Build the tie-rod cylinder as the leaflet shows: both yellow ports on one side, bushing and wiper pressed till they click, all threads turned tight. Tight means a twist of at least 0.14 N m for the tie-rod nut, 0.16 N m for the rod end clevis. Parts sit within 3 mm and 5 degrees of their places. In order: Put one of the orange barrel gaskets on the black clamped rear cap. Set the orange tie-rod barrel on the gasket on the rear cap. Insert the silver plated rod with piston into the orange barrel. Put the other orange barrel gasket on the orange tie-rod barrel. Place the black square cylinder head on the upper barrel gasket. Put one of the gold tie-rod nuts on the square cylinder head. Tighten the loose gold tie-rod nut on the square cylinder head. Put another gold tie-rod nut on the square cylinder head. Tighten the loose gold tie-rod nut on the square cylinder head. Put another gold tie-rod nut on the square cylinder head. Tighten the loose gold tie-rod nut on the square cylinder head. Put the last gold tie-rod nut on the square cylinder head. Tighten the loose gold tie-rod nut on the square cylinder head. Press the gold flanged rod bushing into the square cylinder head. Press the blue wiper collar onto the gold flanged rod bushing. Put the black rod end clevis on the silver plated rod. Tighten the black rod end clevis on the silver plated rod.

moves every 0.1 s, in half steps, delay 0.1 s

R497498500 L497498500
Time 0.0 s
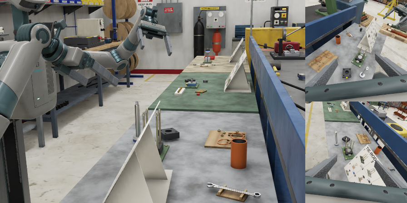C513 R461554541554558561578492438128e390581460 L507543674513560421410473465128e451563764

R497494500 L497494500
R497486500e502488501 L497486500e503488497
R497472500e502476501 L497472500e501474498
R497458500e502460501 L497458500e501458498
R497446500e503450500 L497446500e505450497
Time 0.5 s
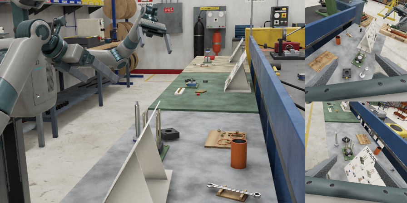C513 R461551541554558561578492438128e390579460 L507540674512560421410473465128e452561764

R497434500e507438498 L497434500e511444494
R498438499e506440500 L497436500e508446494
R498440499e504444501 L497440500e505446497
R497446500e502450501 L497444500e501448498
R497444500e503448500 L497442500e503446497
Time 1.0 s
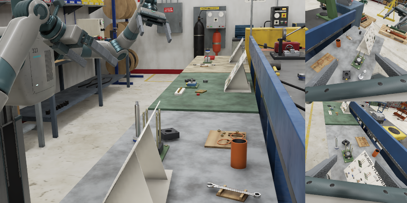C513 R461538541554558561578492438128e391566460 L507527674512560421410473465128e452549764

R497448500e502452501 L497448500e501450498
R497446500e502450501 L498446499e503450497
R497446500e502448501 L498446499e503448497
R497446500e502448501 L497444500e501446498
R497446500e502448501 L497446500e501448498
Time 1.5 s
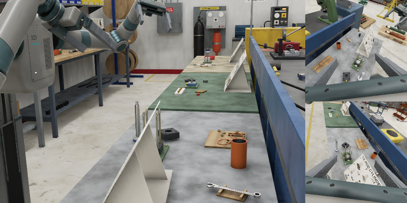C513 R461526541554558561578492438128e391554460 L507515674512560421410473465128e452537764

R497446500e502448501 L497446500e501448498
R497448500e499452502 L497448500e500450500
R497458500e496458502 L497456500e496452502
R497470500e497472503 L497470500e496466502
hold
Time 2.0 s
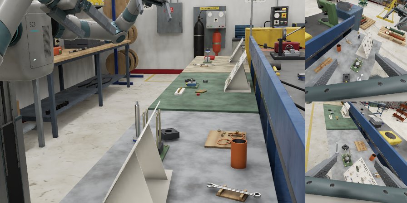C513 R461515541554558561578492438128e391543460 L507504674513560421410473465128e452525764

L497494500
hold
hold
hold
hold
B501501500
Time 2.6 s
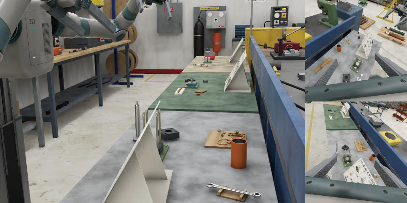C513 R461514541554558561578492438128e390541460 L507503674512560421410473465128e451523764

B508504500
B519510500
B531516500
B541521500
B548524500
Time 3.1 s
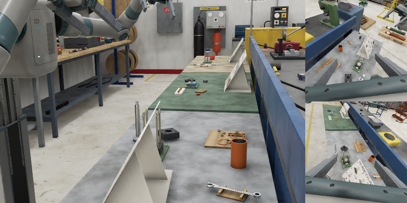C513 R468514543554558561578491438128e399541463 L514502676513560421410474465128e460523767

B549525500
B547524500
B542521500
B533517500
B522511500
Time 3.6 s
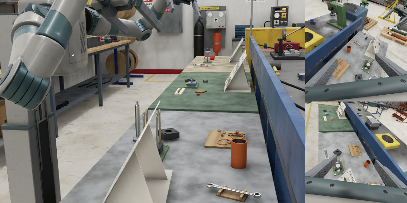C513 R498514552554559561578492438128e426541471 L544503685512560421410473465128e487523775

B510505500
hold
hold
hold
hold
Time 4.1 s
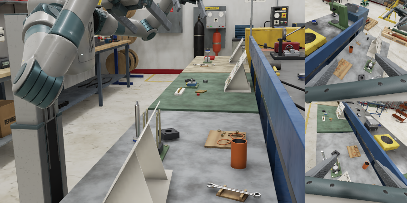C513 R502514553554558561578492438128e432541472 L548502686513560421410473465128e493522777

hold
hold
hold
hold
hold
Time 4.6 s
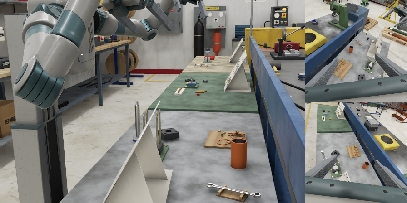C513 R503514553554558561578492438128e432541473 L549503687512560421410473465128e493523776

hold
hold
L507524482502498501500
L513550464505496504500
L519578445508492509500
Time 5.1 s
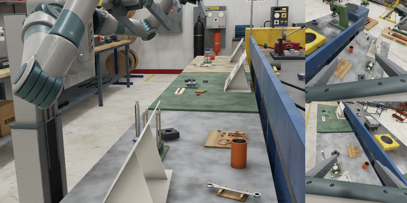C513 R503514553554558561578492438128e432541473 L549504686513560421410473465128e494523776

L525590437513486516500
L528598434519480521500
L528598437522474524492
L525598440522472524500
L523596443523470522487
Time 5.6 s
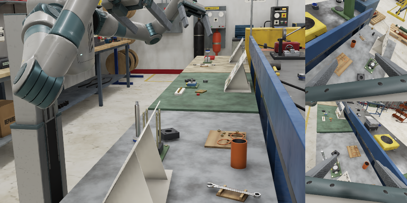C513 R503514553554558561578492438128e432541473 L555524672513570430419466452123e501528769

L524596444523470522500
L524596444523468520490
L526596446523468520500
L524596447523466517489
L524598447523466517500
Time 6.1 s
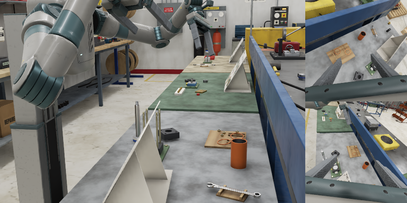C513 R503514553554558561578492438128e432541473 L562546660514583446440464429100e512533757

L523598449524466515490
L523598449522466514500
L522598450522464511494
L521600452523464510500
L521600455522462508500
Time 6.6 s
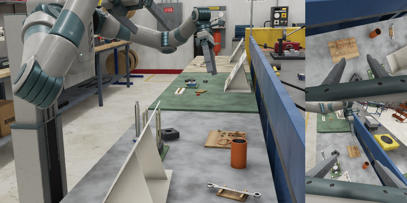C513 R503514553554558561578492438128e432541473 L567569648514593466466472410073e521540740

L521600455523462507500
L521600457522462505500
L520602459523462504500
L519604463521464503500
L516606466520466501500
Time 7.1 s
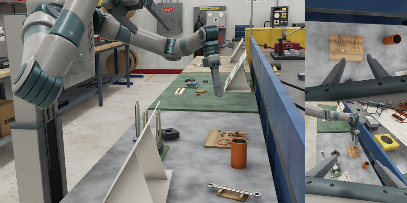C513 R503514553554558561578492438128e432541473 L573592637515598487495488401073e527547720

L514604472517472499500
L510596479513480498500
L506586487507488498500
L502566494
L500550500
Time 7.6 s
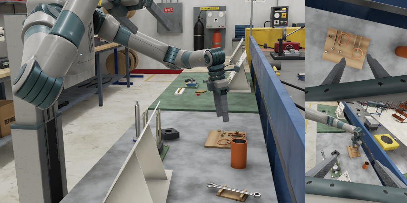C513 R503514552554558561578492438128e432541472 L576615631515599503515500401073e527556705

L499528502
L499512502
hold
hold
hold
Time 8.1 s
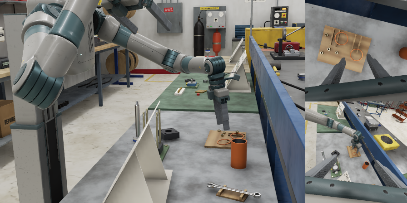C513 R503514553554558561578492438128e432541473 L576622630515599503516500401073e526559703

hold
hold
L497496503
L496496505
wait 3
L500520503498496499500
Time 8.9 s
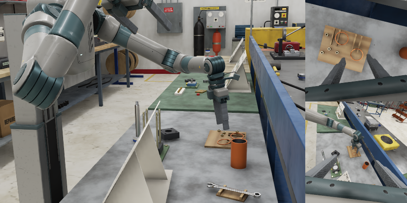C513 R503514553554558561578492438128e432541473 L576622631515599503516500401073e525559704

L502542501500490497500
L502560501501488498500
L503560500501488498500
L502556501498492499500
L500548500498496499500
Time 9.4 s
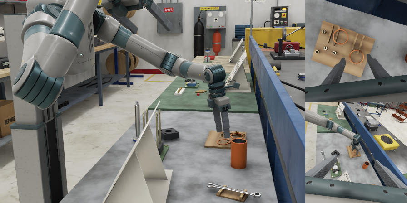C513 R503514553554558561578492438128e432541473 L577632630516599504523501403073e524562702

L500536503
L502526501
hold
hold
hold
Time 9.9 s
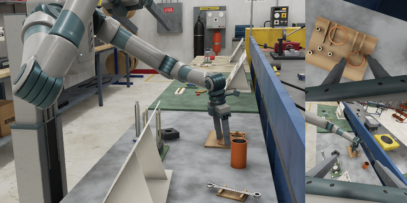C513 R503514553554558561578492438128e432541473 L577639630516599504524500403073e522566700

L497498503500498500496
hold
L499498502500500500496
L499498502500500500496
L499498502500500500496
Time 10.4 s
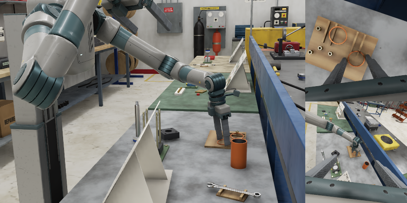C513 R503514553554558561578492438128e432541473 L577639630516599504525500403065e522566700

L499498502500500500496
L499498502498500499496
L499498502498500499496
L499498504500500500496
hold
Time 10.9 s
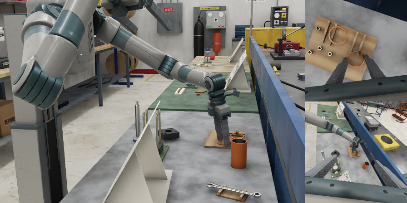C513 R503514553554558561578492438128e432541473 L577639630516599504525500403058e522566700

L499498502500500500496
hold
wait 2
L497470503
L493440502
L476410495499504502500
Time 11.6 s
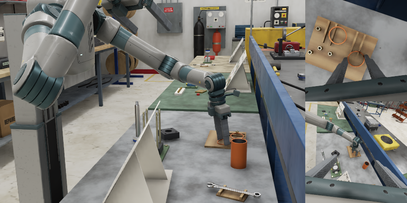C513 R503514553554558561578492438128e432541473 L577638630516599504525500403058e522565700

L451398489500508503500
L431396482500514506500
L415402479499518507500
L406408477499520510500e516470503
L399412473499520510500e529444504
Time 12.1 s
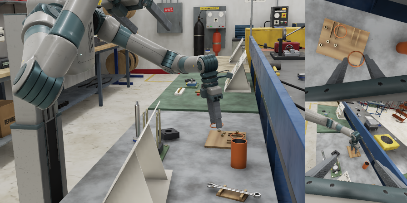C513 R503514553554558561578492438128e432541473 L566617627515599502517500402058e525560704

L394416472499520510500e540416500
L392420473501520508500e541410496
L387424474501522511500e537410487
L386428473501522511500e534414476
L383432473501522511500e529422467
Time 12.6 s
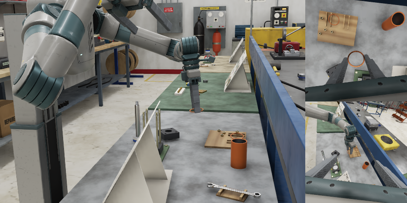C513 R503514553554558561578492438128e432541473 L544599621510599500502500400058e532544705

L380436471501520511500e525424456
L379442469502520510500e522432447
L379448469502520510500e515450439
L380462471501518508500e506478431
L389476473501516508500e505478436
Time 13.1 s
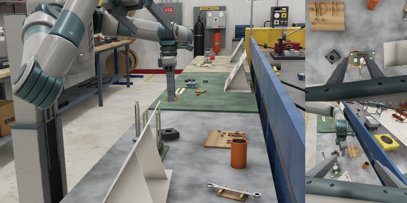C513 R503514553554558561578492438128e432541473 L518585614504600500486500401058e538528695

L410502478e503478444
L435524486500506503500e500488457
L461540493500504503500
L480540499
L493528502
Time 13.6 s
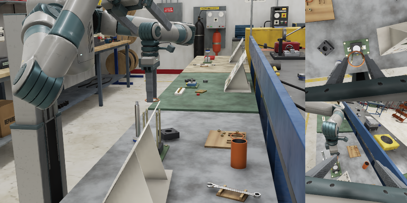C513 R503514553554558561578492438128e432541473 L500587609500600500478500402058e538525684

hold
hold
hold
L499520502
L502544501
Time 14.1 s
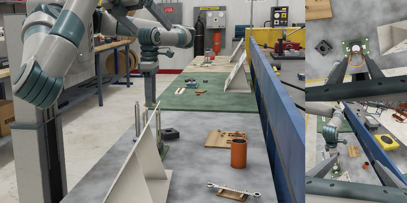C513 R503514553554558561578492438128e432541473 L499590609500600500478500403058e537528684

L500568503
L500578503
L500582503
L499584502498500499500
L499584502
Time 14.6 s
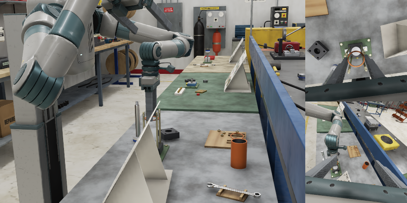C513 R503514553554558561578492438128e432541473 L500606608499600500478500403058e535537685

L499582502
L499580502e485542505
L497574503
L499556502
L497536503
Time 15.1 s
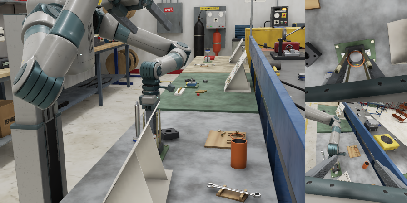C513 R503514553554558561578492438128e432541473 L500625609500600500478500403058e532548687

L499516502
L497506503
hold
hold
L499498502500500500510
hold
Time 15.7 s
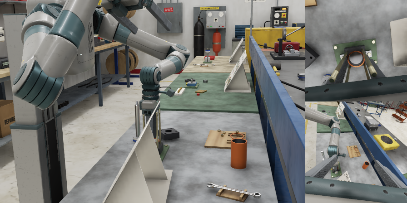C513 R503514553554558561578492438128e432541473 L500628609500600500478500403058e530551687

hold
hold
hold
hold
R522520511497500500500 L499472502
R550542519495500503500 L499442502
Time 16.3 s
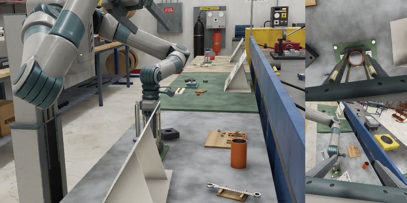C513 R503514553554558561578492438128e432541473 L500628608500600500478500403068e530551687

R577566527489498506500 L500408503
R591578529482498511500 L500388503e525434492
R594586528477498514500 L499376504e525424490
R594590528474496518488 L497376503e523422488
R590592527472496518500 L499384507e519426493
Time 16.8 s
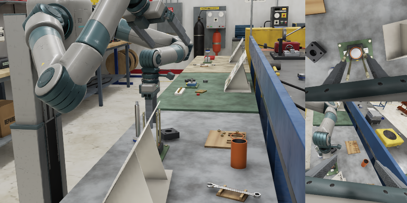C513 R519528557549567556580491441128e447545478 L500609609500600500478500403068e535540686

R590592527470496519490 L504396514
R588592526470498519500 L522408535500498497500
R588592526470496519490e589496559 L541416559502496494500
R588594526470496519500e584490559 L558426579502492489500
R587596525470496519490e578472551 L565434590502490486500
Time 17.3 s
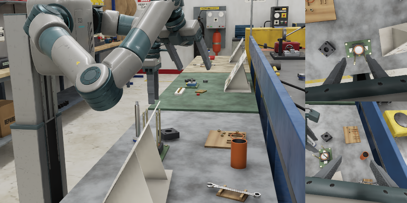C513 R540550563535584542584492446097e468547491 L504586613502600500479500402068e538524690

R584598522470496519500e576474555 L571442595502490483500
R581598520470496519500 L573446600504488483500
R579600518472496521500 L574450601503488481500
R578600520472496521500 L574454601503488481500
R574602519473494519500 L576458602501488480500
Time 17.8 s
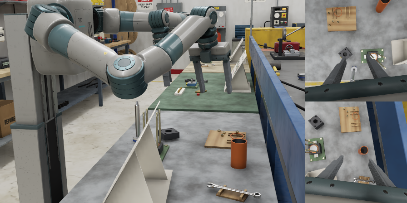C513 R559572568519595523587495451087e485543505 L520573634514599502487503401068e537512713

R569606518473494519497 L576460602501488480500
R562608514474494518500 L576462602501488480500e457474605
R553606512477496514500 L576464602501488480500e451476606
R540600508484498510500 L578466602501488480500
R527588505490498505500 L578466602500488479500
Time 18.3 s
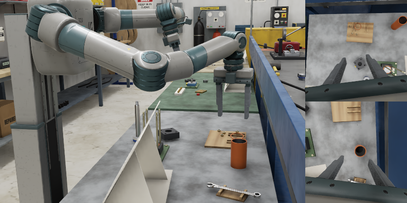C513 R574596572502600505590500456084e500543526 L537564657528596504497505400068e528506738

R514574502 L577468601499488480500
R506556500 L576470602499488480500
R500532497 L576474602500490479500
R497514497 L577478603500490479500e435502573
L578482602500490479500e436502569
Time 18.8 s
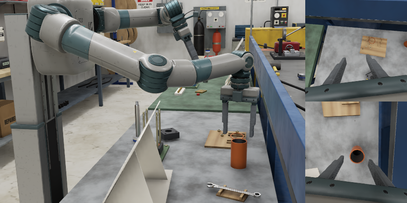C513 R579612572499600500590501456084e502546534 L555558681542591506506504400068e514505760

L578486602499490480500e438504560
L574492598497490482500
L568500593497492485500
L558510579498494487500
L547518565499496492500
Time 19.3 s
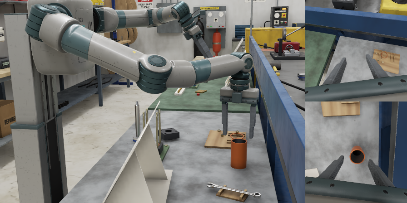C513 R578613572500600500590500456084e502547534 L573556703553584508514501401068e499506773

L532526543500498494500
L517528523
L506518508
L499508502
hold
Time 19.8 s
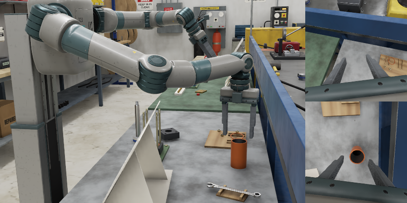C513 R579613572500600500590500456084e502547534 L580562713556582509516500401068e494509777

hold
R497498500
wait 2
L498496496
R496496499 L498496493
hold
